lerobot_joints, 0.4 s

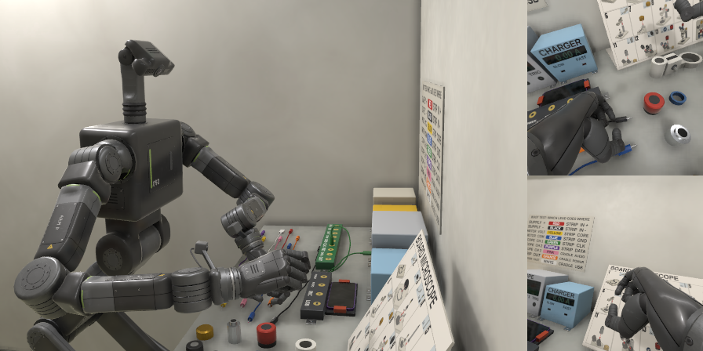R joints 13 54 -7 92 -47 25 129, 554 -336 938, 54 64 -54, 71 0 71, 9, tips 18 30 107, 18 64 108, 6 43 74, -10 41 66, -21 39 59. L joints 56 0 -80 90 21 -76 98, 430 -184 790, -8 -41 -91, -99 -6 12, 8, tips 17 -30 106, 18 -64 108, 7 -43 74, -10 -41 66, -21 -39 60. Torso joints 264. Base. Camera 755 -1207 1339, -29 94 -21, 96 28 -5
{"right_j1.pos": 12.6, "right_j2.pos": 53.6, "right_j3.pos": -6.6, "right_j4.pos": 92.4, "right_j5.pos": -47.5, "right_j6.pos": 25.5, "right_j7.pos": 129.5, "right_grip.pos": 9, "right_thumb_x.pos": 17.6, "right_thumb_y.pos": 29.9, "right_thumb_z.pos": 106.7, "right_index_x.pos": 17.8, "right_index_y.pos": 64.0, "right_index_z.pos": 107.9, "right_middle_x.pos": 6.4, "right_middle_y.pos": 43.4, "right_middle_z.pos": 74.0, "right_ring_x.pos": -9.7, "right_ring_y.pos": 40.6, "right_ring_z.pos": 65.7, "right_little_x.pos": -21.3, "right_little_y.pos": 38.6, "right_little_z.pos": 59.3, "left_j1.pos": 56.3, "left_j2.pos": 0.1, "left_j3.pos": -80.1, "left_j4.pos": 89.8, "left_j5.pos": 21.4, "left_j6.pos": -75.9, "left_j7.pos": 98.3, "left_grip.pos": 8, "left_thumb_x.pos": 17.1, "left_thumb_y.pos": -30.4, "left_thumb_z.pos": 106.4, "left_index_x.pos": 17.6, "left_index_y.pos": -63.7, "left_index_z.pos": 107.7, "left_middle_x.pos": 6.6, "left_middle_y.pos": -43.3, "left_middle_z.pos": 74.1, "left_ring_x.pos": -9.6, "left_ring_y.pos": -40.5, "left_ring_z.pos": 66.2, "left_little_x.pos": -20.8, "left_little_y.pos": -39.3, "left_little_z.pos": 59.5, "t1.pos": 263.6, "forward.pos": 0.0, "left.pos": 0.0, "turn_left.pos": 0.0}

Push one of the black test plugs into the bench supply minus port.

{"right_j1.pos": 12.6, "right_j2.pos": 53.6, "right_j3.pos": -6.6, "right_j4.pos": 92.4, "right_j5.pos": -47.5, "right_j6.pos": 25.5, "right_j7.pos": 129.5, "right_grip.pos": 9, "right_thumb_x.pos": 17.6, "right_thumb_y.pos": 29.9, "right_thumb_z.pos": 106.7, "right_index_x.pos": 17.7, "right_index_y.pos": 64.0, "right_index_z.pos": 107.9, "right_middle_x.pos": 6.3, "right_middle_y.pos": 43.7, "right_middle_z.pos": 73.8, "right_ring_x.pos": -9.8, "right_ring_y.pos": 40.6, "right_ring_z.pos": 65.8, "right_little_x.pos": -20.7, "right_little_y.pos": 38.8, "right_little_z.pos": 58.5, "left_j1.pos": 56.1, "left_j2.pos": 1.4, "left_j3.pos": -80.5, "left_j4.pos": 90.6, "left_j5.pos": 19.5, "left_j6.pos": -75.0, "left_j7.pos": 98.4, "left_grip.pos": 9, "left_thumb_x.pos": 17.3, "left_thumb_y.pos": -29.8, "left_thumb_z.pos": 106.8, "left_index_x.pos": 17.5, "left_index_y.pos": -63.8, "left_index_z.pos": 107.7, "left_middle_x.pos": 6.0, "left_middle_y.pos": -43.3, "left_middle_z.pos": 74.2, "left_ring_x.pos": -10.1, "left_ring_y.pos": -40.5, "left_ring_z.pos": 66.2, "left_little_x.pos": -20.5, "left_little_y.pos": -39.4, "left_little_z.pos": 59.6, "t1.pos": 263.7, "forward.pos": 0.0, "left.pos": 0.0, "turn_left.pos": 0.0}
